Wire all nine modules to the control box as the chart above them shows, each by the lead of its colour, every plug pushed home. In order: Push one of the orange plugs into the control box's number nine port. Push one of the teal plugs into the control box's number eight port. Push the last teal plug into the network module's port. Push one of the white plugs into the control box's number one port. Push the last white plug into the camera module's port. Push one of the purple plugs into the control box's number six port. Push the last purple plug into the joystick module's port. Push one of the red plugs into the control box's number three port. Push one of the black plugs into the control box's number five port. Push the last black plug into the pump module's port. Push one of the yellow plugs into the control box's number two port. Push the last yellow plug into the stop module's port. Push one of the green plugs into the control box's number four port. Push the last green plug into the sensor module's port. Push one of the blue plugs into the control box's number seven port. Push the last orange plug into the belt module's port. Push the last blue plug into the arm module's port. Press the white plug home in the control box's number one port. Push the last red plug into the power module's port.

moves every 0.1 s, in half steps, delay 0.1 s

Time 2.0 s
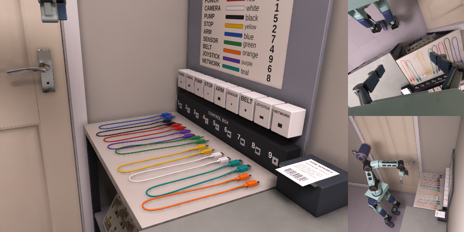C519 R443504399500600500476500597138e387417334

hold
B500501501
B501505502
B502509504
B504514507
B505518509
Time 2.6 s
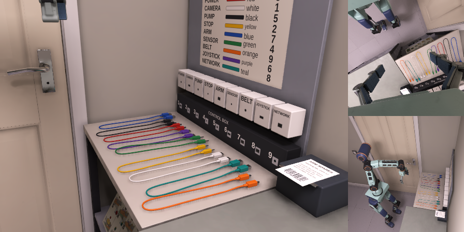C519 R443504401500600500475500597138e387417336

B506522510
B506526512
B507529514
B507532515
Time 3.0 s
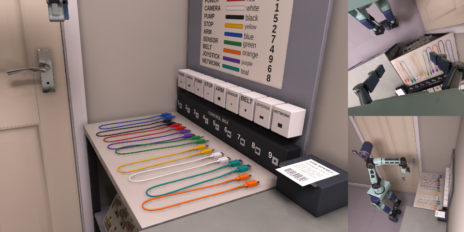C519 R440504413500600500472500596138e386417346

B508534516
B509535517
B509537518
B509537518
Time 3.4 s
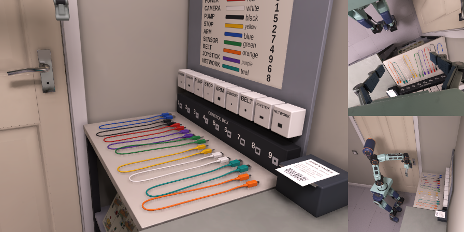C519 R436504429500600500468500595138e385417362

B509537518
B508536518
B508536517
B508535516
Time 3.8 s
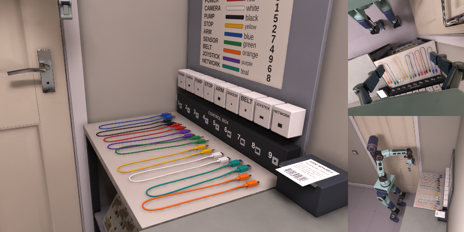C519 R429504452500600500462500593138e382417380

B508533515
B507529514
B506525513
B506522511
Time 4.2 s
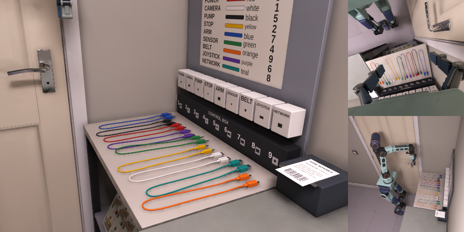C519 R422504469500600500458500591138e379417395

B505519509
B504515507
B502510505
B501505503
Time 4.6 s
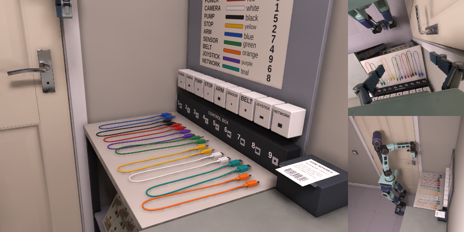C519 R418504480500600500456500590138e377417404

hold
hold
hold
R501502499
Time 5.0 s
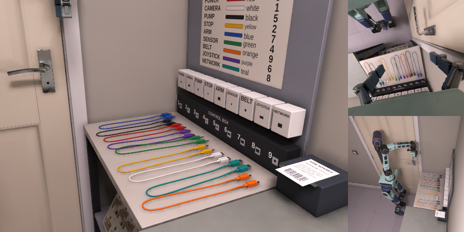C519 R417504481500600500455500589138e376417405

R506506498499500499500
R514510495496500498500
R523516493495500497500
R530522489493500495500
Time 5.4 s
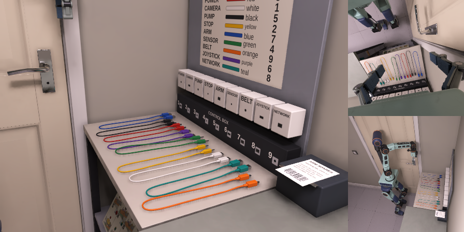C519 R418505480500600498455502589138e377417406

R535528485492500494500
R542534481491500492500e523506514
R550538478488498492500e530508516
R556542472488498492500e533508519
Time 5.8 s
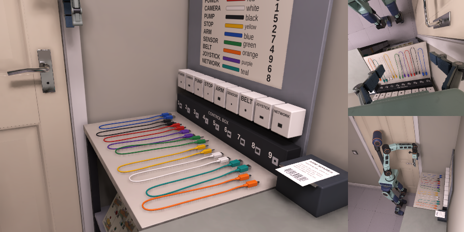C519 R426511477505600492455509589138e381418410

R557546471488498492500e536510519
R562550464486498493500e541514517
R566552460488496495500e547516514
R568556459488494495500e553516509
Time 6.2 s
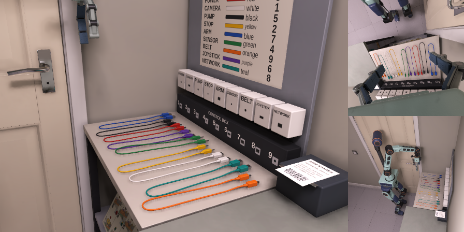C519 R439521471510598482455520587138e389420414

R568558456489494496500e559520504
R568560453492492497500e561522497
R567562452492492497500e566524490
R564562452493490498500e569526482
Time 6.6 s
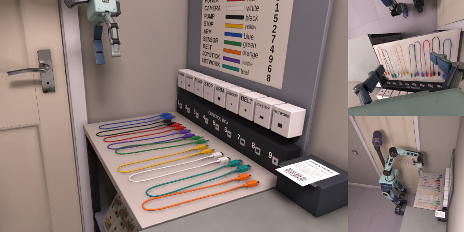C519 R455534461513596474451529582138e402425415

R562564453497490500500e571530472
R560562453501490501500e569532460
R557560455506490500500e565534450
R555558459507490499500e563536442
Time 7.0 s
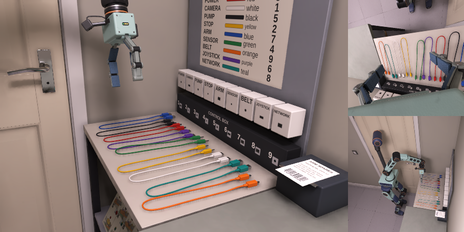C519 R468548451515595473445531578138e418432409

R553552464510490499500e558538433
R550546466514490498500e553540421
R550540469517492495500e545540415
R551532473520494493500e537540409
